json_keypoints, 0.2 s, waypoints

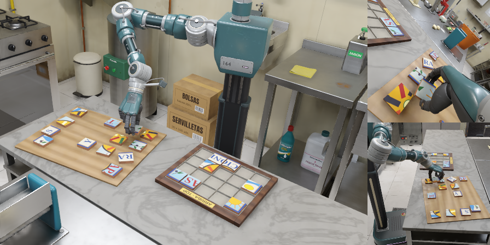R 384 -304 62, 1 0 -100, 100 8 1, 49, tips 15 14 124, 24 78 125, 6 78 125, -10 41 57, -21 40 52. Base. Camera 1572 273 897, -82 -26 -52, -34 94 6
{"arm": {"points": [383.3, -304.2, 182.3, 349.8, -306.4, 62.0, 418.8, -300.8, 62.6], "thumb": [14.9, 13.7, 124.2], "index": [24.1, 78.1, 125.2], "middle": [6.3, 77.8, 125.1], "ring": [-9.8, 41.3, 57.4], "little": [-21.3, 39.9, 52.2]}, "base": [0.0, 0.0, 0.000]}

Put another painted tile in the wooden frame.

{"arm": {"points": [431.9, -261.8, 190.5, 406.2, -267.0, 70.3, 459.1, -254.9, 70.7], "thumb": [15.5, 27.9, 122.6], "index": [23.5, 70.4, 124.3], "middle": [6.0, 70.0, 123.2], "ring": [-9.8, 41.8, 56.5], "little": [-21.1, 40.3, 51.8]}}
